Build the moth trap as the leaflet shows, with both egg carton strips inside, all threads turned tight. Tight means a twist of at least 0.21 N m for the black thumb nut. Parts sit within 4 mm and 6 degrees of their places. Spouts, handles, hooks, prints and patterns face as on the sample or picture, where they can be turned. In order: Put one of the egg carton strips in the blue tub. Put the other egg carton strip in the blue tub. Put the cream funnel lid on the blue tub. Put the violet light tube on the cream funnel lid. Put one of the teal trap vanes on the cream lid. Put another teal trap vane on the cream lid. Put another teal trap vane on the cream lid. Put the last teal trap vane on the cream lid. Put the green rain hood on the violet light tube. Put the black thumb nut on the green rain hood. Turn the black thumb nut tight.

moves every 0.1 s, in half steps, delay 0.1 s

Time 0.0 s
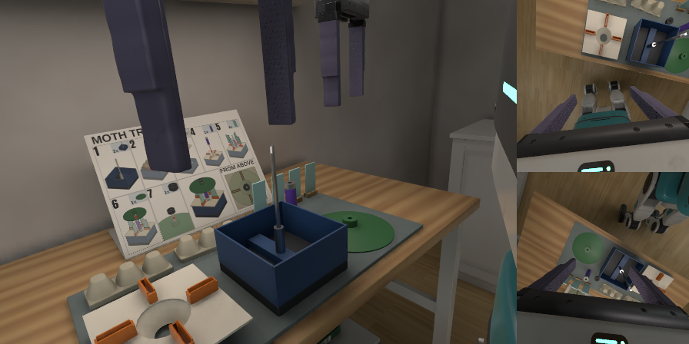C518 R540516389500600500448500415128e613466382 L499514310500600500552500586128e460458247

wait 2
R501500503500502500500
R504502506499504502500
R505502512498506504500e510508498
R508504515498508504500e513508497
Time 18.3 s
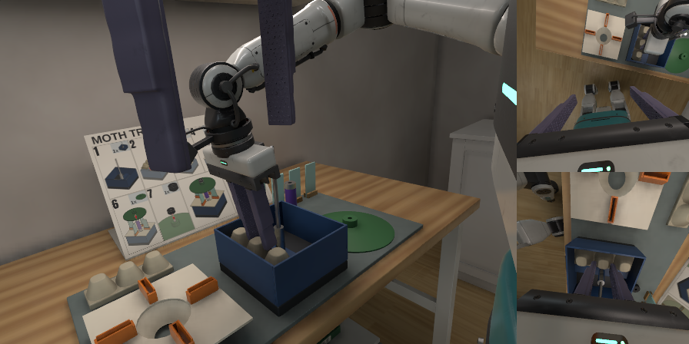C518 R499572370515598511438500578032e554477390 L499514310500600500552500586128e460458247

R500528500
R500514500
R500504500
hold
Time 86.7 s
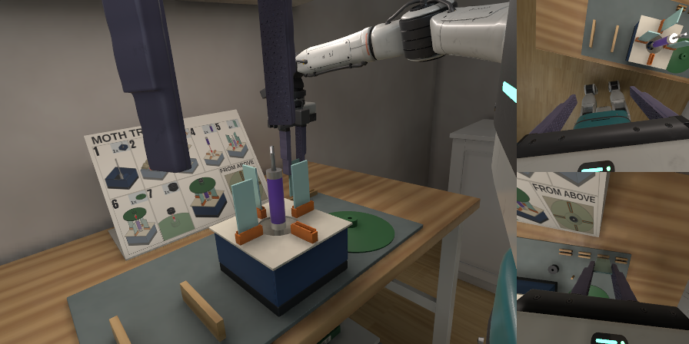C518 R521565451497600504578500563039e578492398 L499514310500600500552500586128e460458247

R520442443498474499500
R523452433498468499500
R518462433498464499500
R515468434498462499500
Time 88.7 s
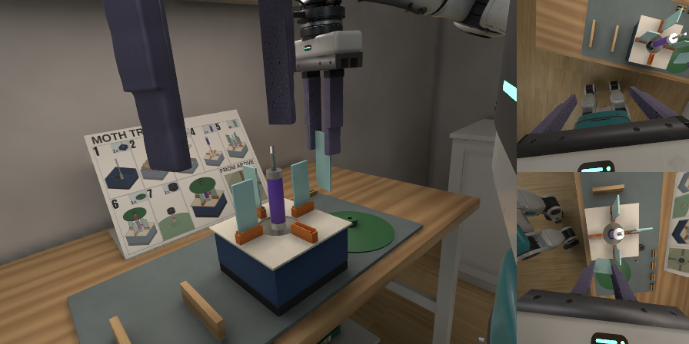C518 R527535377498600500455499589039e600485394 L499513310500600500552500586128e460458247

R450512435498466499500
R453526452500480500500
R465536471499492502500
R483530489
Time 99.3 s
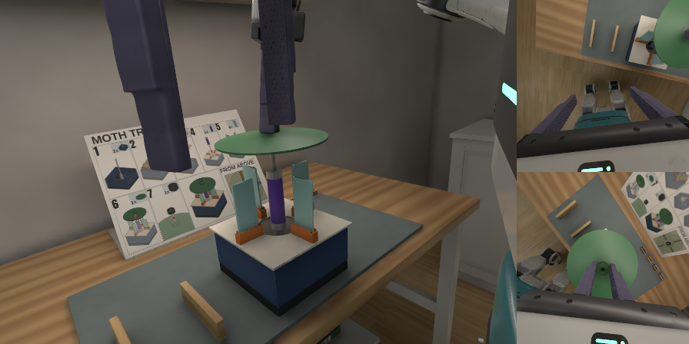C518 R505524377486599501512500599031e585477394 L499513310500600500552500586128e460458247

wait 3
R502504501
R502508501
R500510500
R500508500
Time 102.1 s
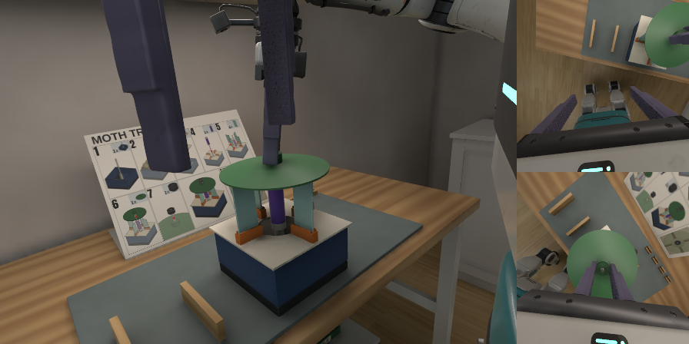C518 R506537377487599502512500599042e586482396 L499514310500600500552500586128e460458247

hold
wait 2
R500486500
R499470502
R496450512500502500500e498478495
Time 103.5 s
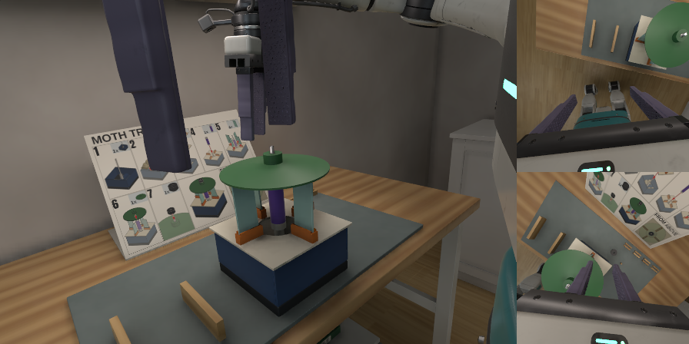C518 R498533404492600501540503592048e577479395 L499514310500600500552500586128e460458247

R495594551498536495500
R501602534500534496500e487526504
R506606519500534496500
R512606504500534496500
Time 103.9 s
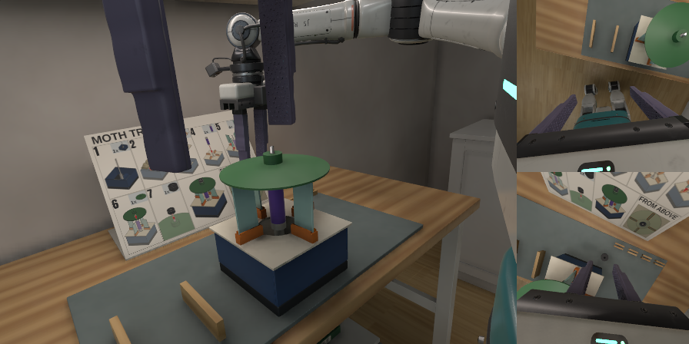C518 R496550415496600500560502580048e572485396 L499514310500600500552500586128e460458247

R514604494499530497500
R512590490501520498500
R508570493500510500500
R503542495
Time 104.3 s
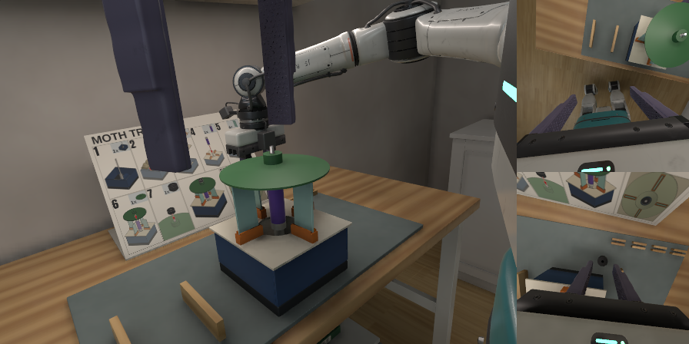C518 R499575416500600501578500563048e571492398 L499513310500600500552500586128e460458247

R501518498500500500500
R500504500
hold
hold
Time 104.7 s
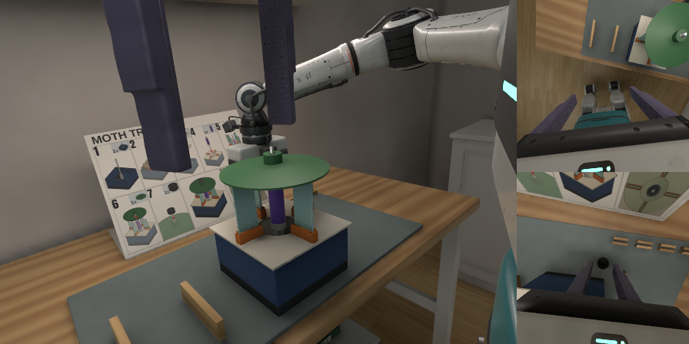C518 R500580415500600500579500562048e570495398 L499513310500600500552500586128e460458247

R500510500
R500520500
R500530500
R499534502
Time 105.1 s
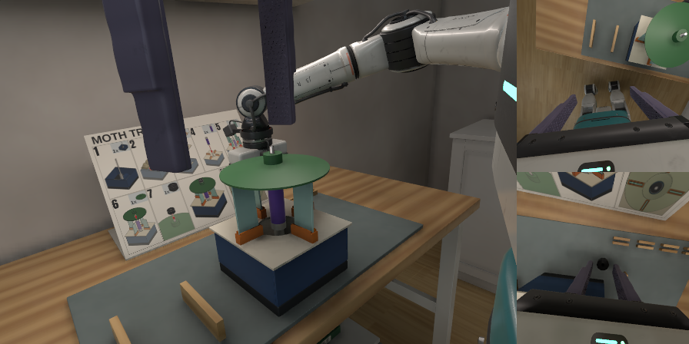C518 R500584415500600500579500562048e570495398 L499514310500600500552500586128e460458247

R500532500
R500522500
R500510500
hold
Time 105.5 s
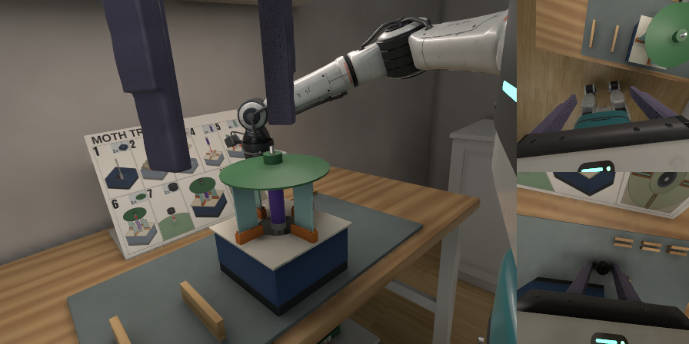C518 R500589415500600500579500562048e569498398 L499514310500600500552500586128e460458247

hold
R500500500500500500470
hold
hold
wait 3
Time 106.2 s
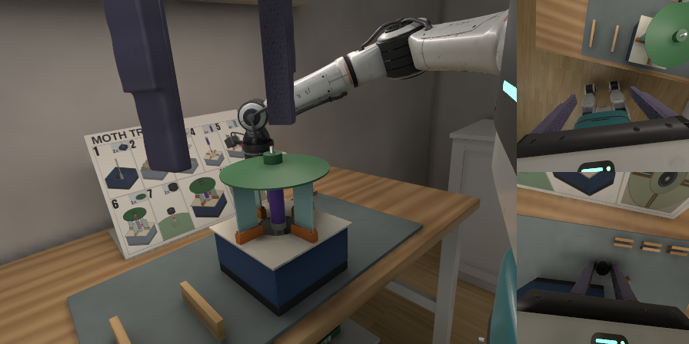C518 R500590415500600500579500562040e569498398 L499513310500600500552500586128e460458247

hold
hold
R500484500
R498466504500498500500
R495442518500490500500e501476498
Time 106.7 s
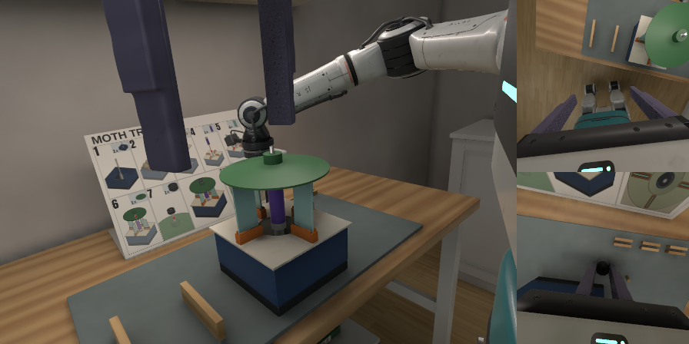C518 R500587415500600501578500562030e569498398 L499514310500600500552500586128e460458247

R493428532500480500500e495474497
R491426536498470499500e487476495
R492434534498464499500
R494434530500462500500
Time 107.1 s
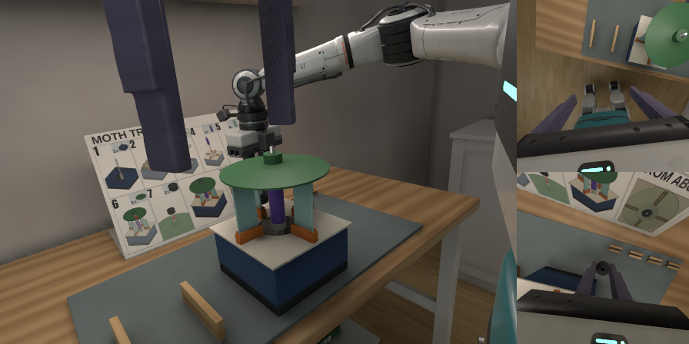C518 R498572422500600500566500575030e568493397 L499514310500600500552500586128e460458247

R494432521502462501500
R497432510503462499500
R498430499501460498500
R502432487500460500500
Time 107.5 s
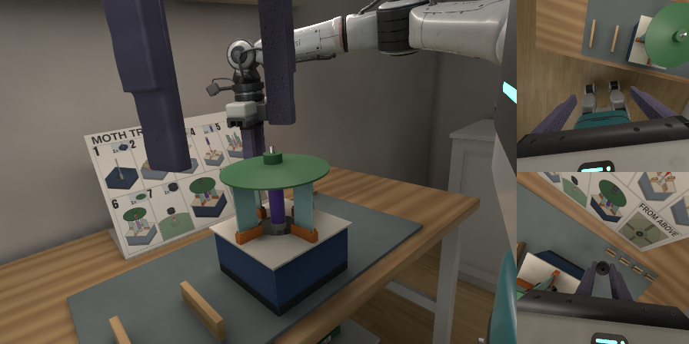C518 R497558425500600500542500591030e567488396 L499513310500600500552500586128e460458247

R504436475500462500500
R506440465500462500500
R508444457498462499500
R510452449498462499500
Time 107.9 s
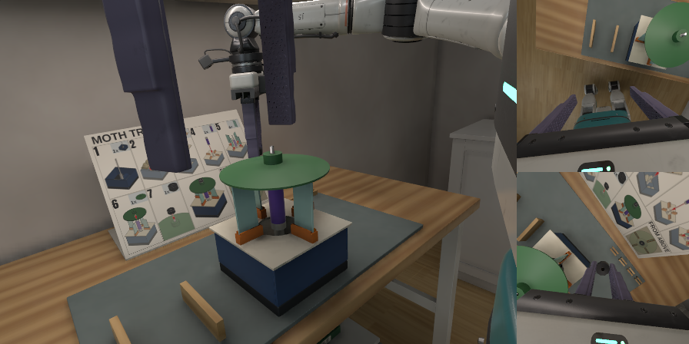C518 R498544419499600501513499599030e569484396 L499513310500600500552500586128e460458247

R510456445498462499500e518476496
R511460443498462499500e518480496
R513464439498462499500
R514468437500462500500
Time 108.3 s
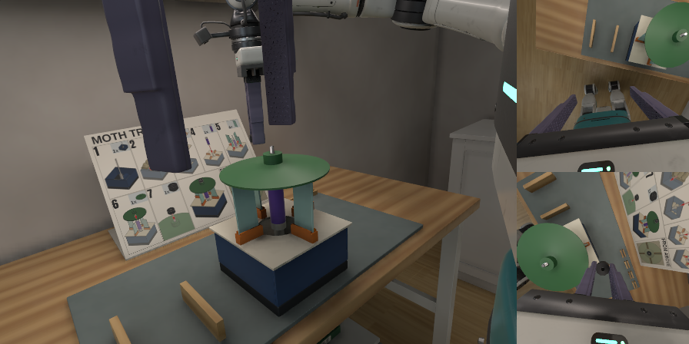C518 R500535409499600500488500599030e573479395 L499514310500600500552500586128e460458247

R512470437500462500500
R513472435498462499500
R514474433499462497500
R514474427498462499500
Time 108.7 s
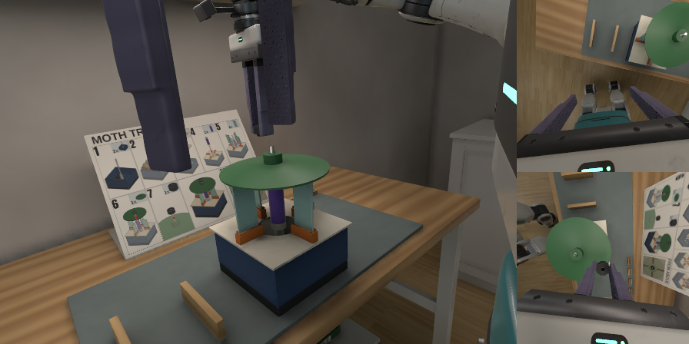C518 R503528393499600500456499590030e577478395 L499513310500600500552500586128e460458247

R514478424498466499500
R512496437498478499500
R509514455498490499500
R505518478
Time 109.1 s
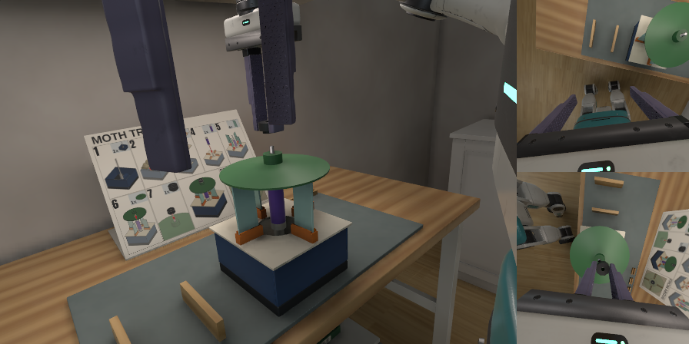C518 R506525380500600501439499579030e577476394 L499513310500600500552500586128e460458247

R501512494
R500506500
hold
hold
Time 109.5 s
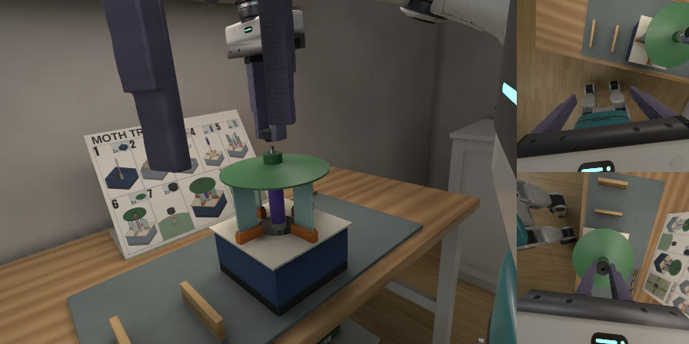C518 R506528377500600500438500579030e577477394 L499514310500600500552500586128e460458247

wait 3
R500502500
R500506500
R499508502
R499508502e503496499
R500510500502500501500
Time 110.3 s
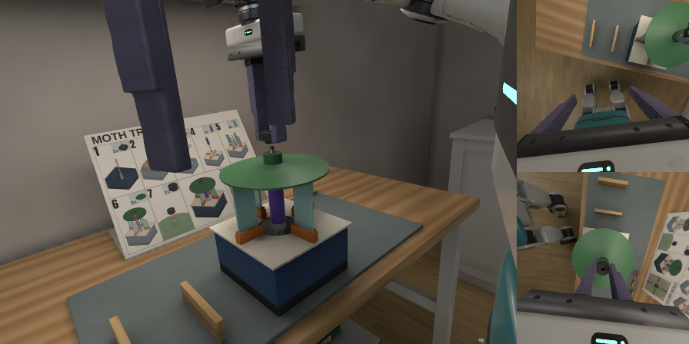C518 R506528377500600500438500579030e577477395 L499513310500600500552500586128e460458247

R501508498
R500508500
R500510500
R500510500
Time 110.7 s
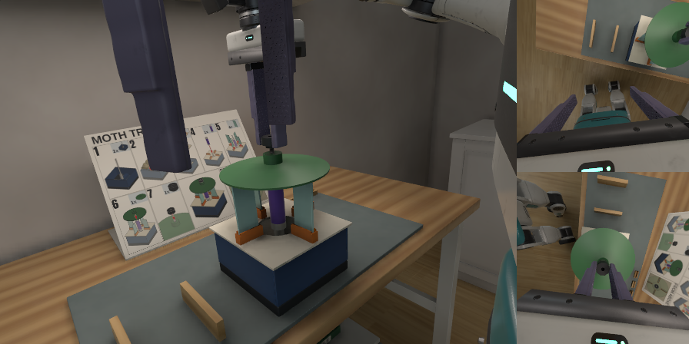C518 R506530377500600500438499579030e578477395 L499514310500600500552500586128e460458247

R500508500
R500506500
hold
hold
